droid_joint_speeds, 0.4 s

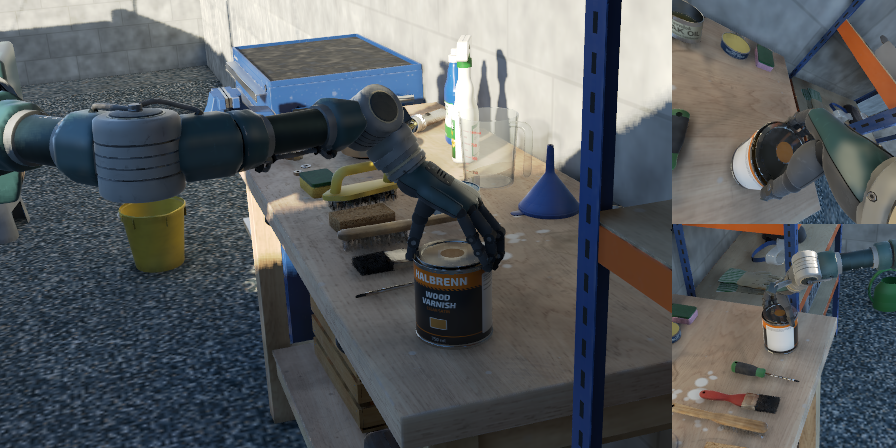R joints 92 55 -96 80 -122 67 -116, 671 -370 116, 1 -1 -100, 85 -53 1, 96, tips 16 -12 123, 21 102 125, 4 102 125, -13 96 122, -28 95 107. Torso joints 709. Camera 253 -1431 597, 22 91 -35, 96 -26 -7

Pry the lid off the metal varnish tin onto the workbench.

[0.01, 0.00, 0.01, 0.00, 0.01, 0.01, -0.01, 0.13, 0.000, 0.000, 0.000, 0.000, 0.000, 0.000, 0.000, 0.000, 0.000, 0.000, 0.000, 0.000, 0.000, 0.000, 0.000, 0.000]
